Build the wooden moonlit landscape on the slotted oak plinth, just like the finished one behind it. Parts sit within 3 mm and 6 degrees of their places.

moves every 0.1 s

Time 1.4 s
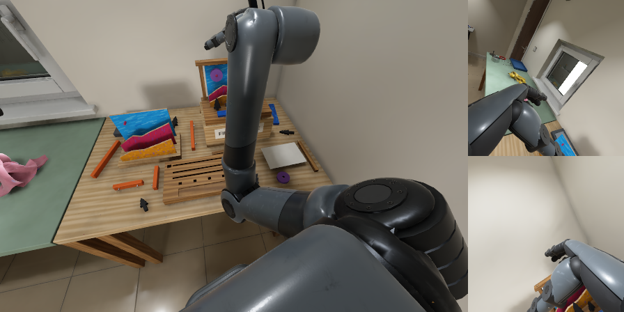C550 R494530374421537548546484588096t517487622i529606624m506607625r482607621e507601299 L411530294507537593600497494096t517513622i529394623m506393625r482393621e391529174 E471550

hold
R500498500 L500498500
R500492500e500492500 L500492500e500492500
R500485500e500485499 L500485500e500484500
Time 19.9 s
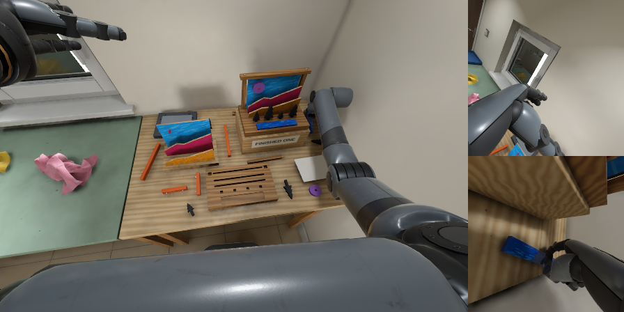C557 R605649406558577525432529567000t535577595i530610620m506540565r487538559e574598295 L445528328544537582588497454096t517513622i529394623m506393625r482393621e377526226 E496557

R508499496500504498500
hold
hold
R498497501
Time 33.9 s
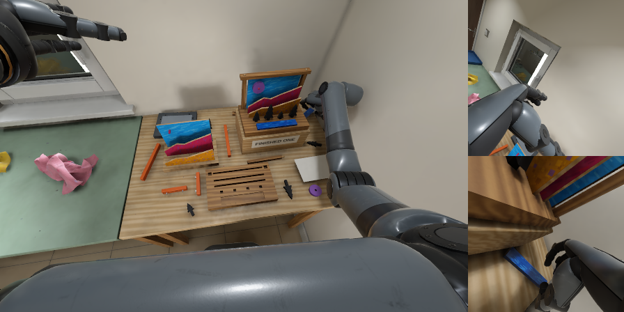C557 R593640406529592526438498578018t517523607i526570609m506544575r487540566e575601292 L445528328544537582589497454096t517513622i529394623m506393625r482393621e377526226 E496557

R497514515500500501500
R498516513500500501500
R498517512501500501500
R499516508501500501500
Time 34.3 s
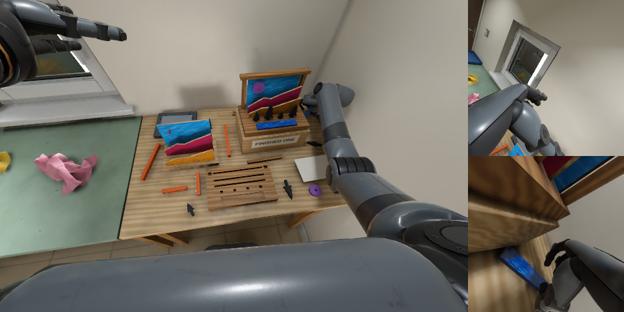C557 R592648413527593525438497578019t517522608i526570609m506544575r487540567e573595299 L445528328544537582589497454096t517513622i529394623m506393625r482393621e377526226 E496557

R500514504
R500510502
R500506501
hold
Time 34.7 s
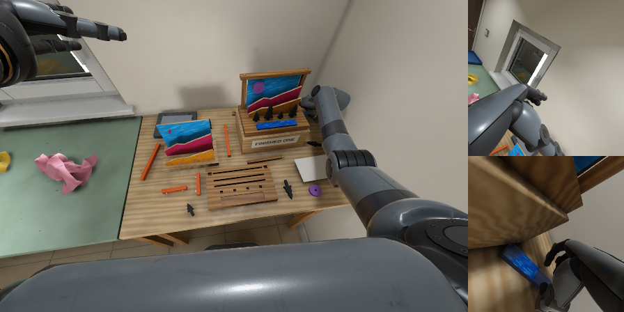C557 R592653414527593526438496578019t517522608i526570609m506544575r487540567e573592301 L445528328544537582588497454096t517513622i529394623m506393625r482393621e377526226 E496557

hold
hold
R499502500500500501500
R499504500
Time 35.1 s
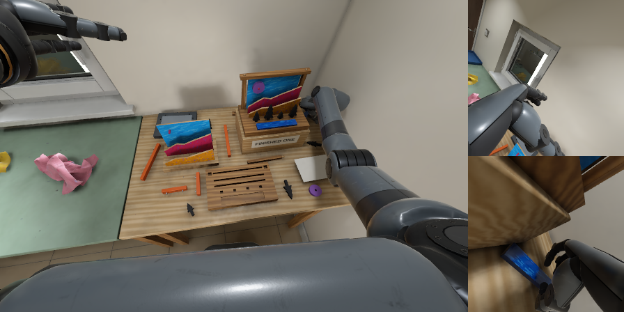C557 R592653414526593526438496578019t517522608i526570609m506544575r487540567e573592301 L445528328544537582588497454096t517513622i529394623m506393625r482393621e377526226 E496557

R500505500500500501500
R500505500
R500505500
R500505501
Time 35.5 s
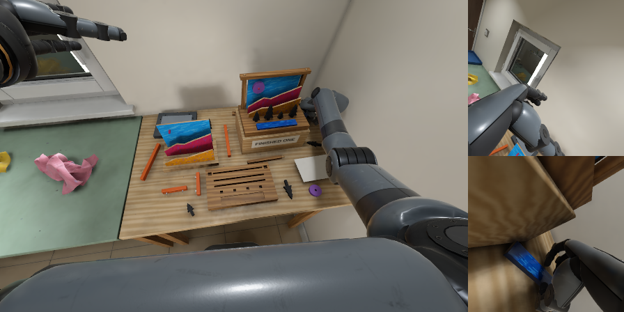C557 R592655414525593526438495578019t517522608i526570609m506544575r487540567e572591302 L445528328544537582588497454096t517513622i529394623m506393625r482393621e377526226 E496557

R500505500
R500505500
R500506499
R500505500
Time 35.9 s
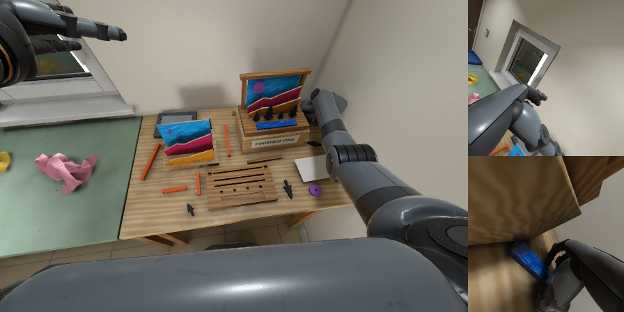C557 R592658414525593526438495578019t517522608i526570609m506544575r487540567e572590303 L445528328544537582588497454096t517513622i529394623m506393625r482393621e377526226 E496557

R500505500
R500499499i500501500
R500499499
hold
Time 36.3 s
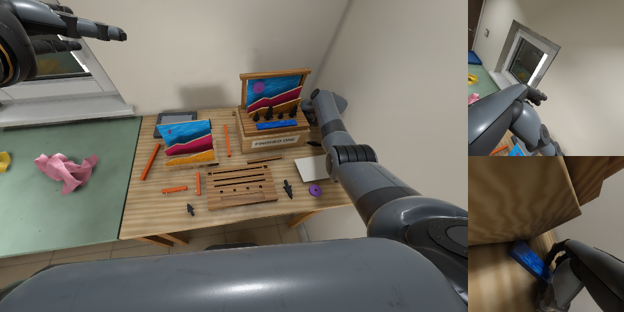C557 R592658414525593526438495578019t517522608i526570609m506544575r487540567e572590303 L445528328544537582588497454096t517513622i529394623m506393625r482393621e377526226 E496557

hold
hold
hold
R500498500
R501497500t500503500i500498500
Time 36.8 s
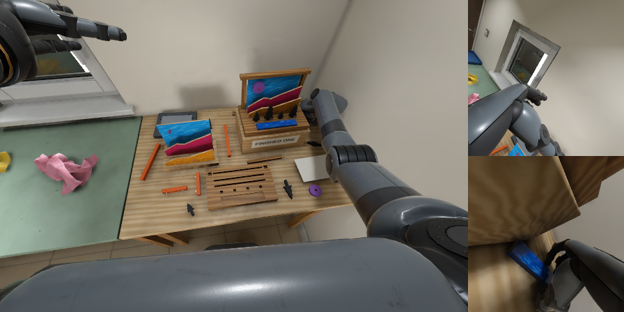C557 R592657414525593526438495578019t517522608i526570609m506544575r487540567e572590303 L445528328544537582588497454096t517513622i529394623m506393625r482393621e377526226 E496557

Rt500505500i500495500
R500499500
Ri500495500
Rt500499500i500499500
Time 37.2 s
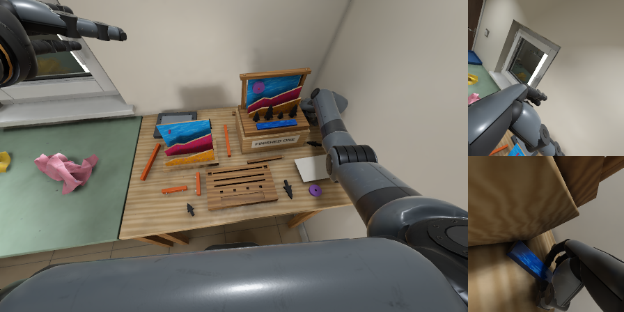C557 R592657414525593526438495578013t517525608i526566609m506544575r487540567e572590303 L445528328544537582588497454096t517513622i529394623m506393625r482393621e377526226 E496557

Rt501502498i500496498m500500498r500500498
Rt501506498i500494497m500500497r500500497
Rt501508497i499493496
R500498500t501509498i500491497m500500497r500500497
R500489499m500500497r500500497
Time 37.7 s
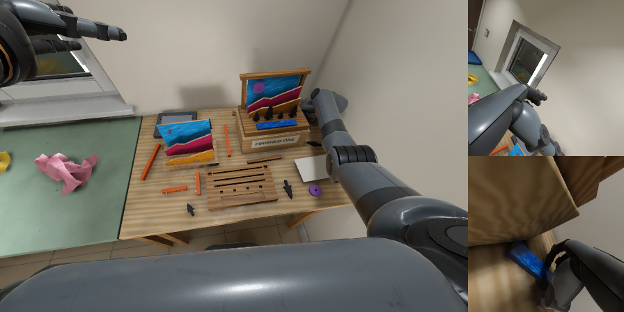C557 R592657414525593526438495578012t517526607i526565608m506544572r487540564e572590303 L445528328544537582588497454096t517513622i529394623m506393625r482393621e377526226 E496557

R501482497500499499500m500500497r500500497
R504485486501496494500t501509497m500500497r500500497
R507490472503493490500m500500497r500500497
R508490460503493488500
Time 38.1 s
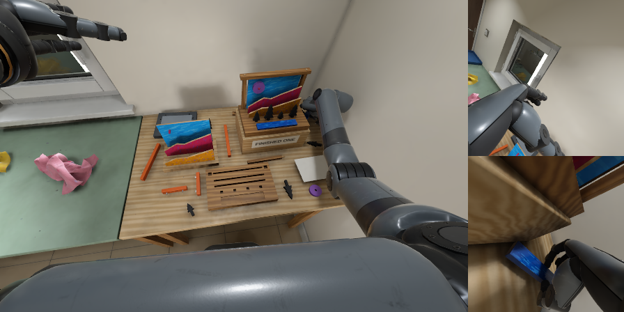C557 R593651410530591528434498575011t517527607i526565609m506544568r487540560e575600293 L445528328544537582588497454096t517513622i529394623m506393625r482393621e377526226 E496557

R509485454502493489500m500500497r500501498
R508481452501495492500
R507478452500497495500
R506476452m500501498r500501499e504515460
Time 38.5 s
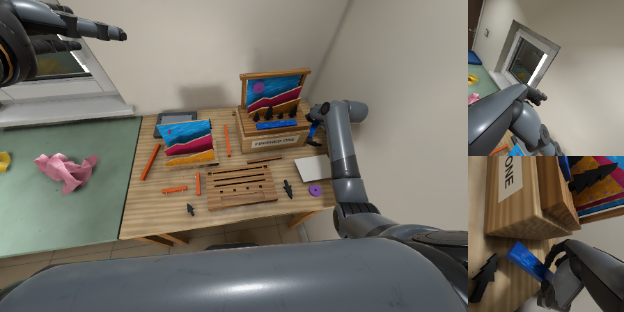C557 R597644391540585534428506569011t516527607i526565609m506544565r487541558e579612271 L445528328544537582588497453096t517513622i529394623m506393625r482393621e377526226 E496557

R505475453499500502500e502512463
R502477454499501504500e501510465
R497480455499501505500e499508467
R490486460500499504500e495507469
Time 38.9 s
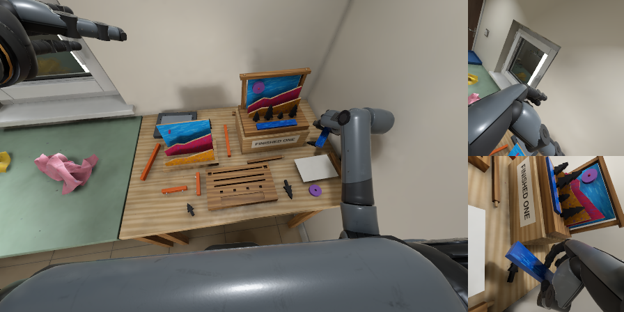C557 R597633368537587534428503570012t516527607i526565609m506545564r487542557e579617256 L445528328544537582588497454096t517513622i529394623m506393625r482393621e377526226 E496557

R485490468501496502500
R485493479506492499500
R487495488510489496500
R488496491512488495500
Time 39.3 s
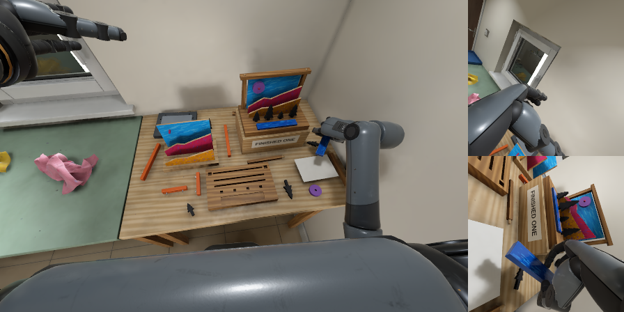C557 R591629358534583545421499561012t516527607i526565609m506545564r487542557e577619243 L445528328544537582588497454096t517513622i529394623m506393625r482393621e377526226 E496557

R488497491512487495500
R487497490512487495500
R487497490512487496500
R486498489512486497500
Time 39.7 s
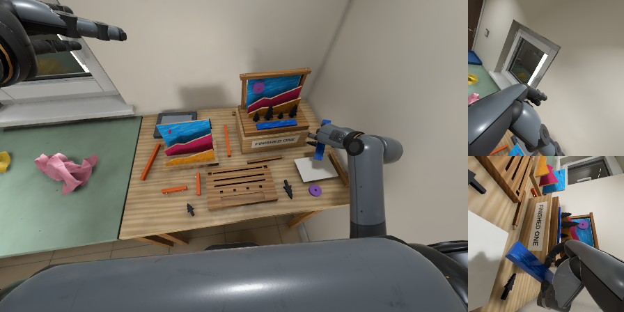C557 R586627355530572563412496546012t516527607i526565609m506545564r487542557e577618232 L445528328544537582588497454096t517513622i529394623m506393625r482393621e377526226 E496557

R486498489512485498500e503495478
R486498489511485498500
R485498488511485499500
R484499488511485499500
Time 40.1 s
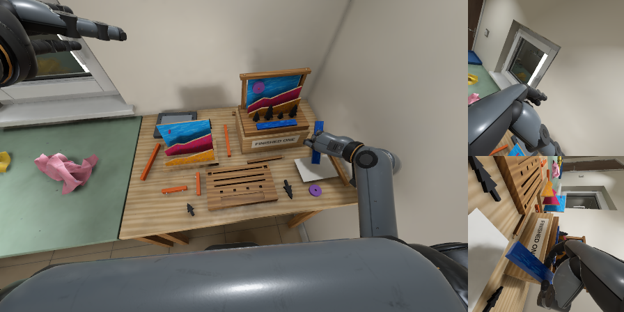C557 R579626350516558580403493525012t516527607i526565609m506545564r487542557e579615222 L445528328544537582588497454096t517513622i529394623m506393625r482393621e377526226 E496557

R484500488510484500500t503508497i499491495r500501499
R483500487509483500500
R483500487509483501500
R482500487508483501500
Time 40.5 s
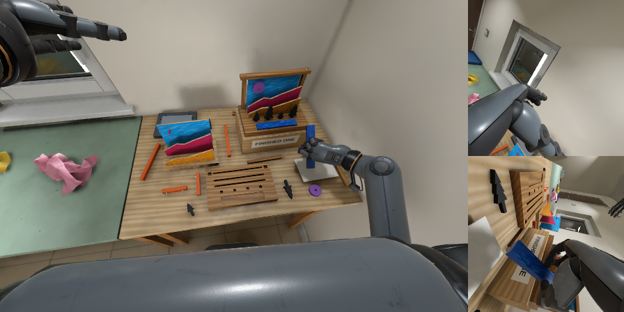C557 R570625344492544589401491496012t517527607i526565609m506545564r486543556e582613217 L445528328544537582588497454096t517513622i529394623m506393625r482393621e377526226 E496557

R481500487507482501500e502499502
R480500487505482501500
R480501487504482501500
R479501486503481501500
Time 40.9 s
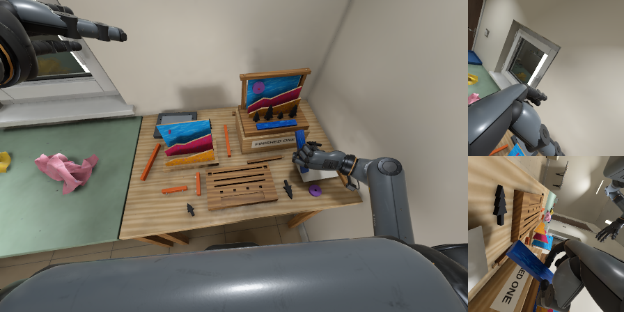C557 R562625339471537588404491472012t517527607i526565609m506545564r486543556e584613218 L445528328544537582588497454096t517513622i529394623m506393625r482393621e377526226 E496557

R478501486502481500500
R477501486501481499500
R477502486500481499500
R477502486499482498500
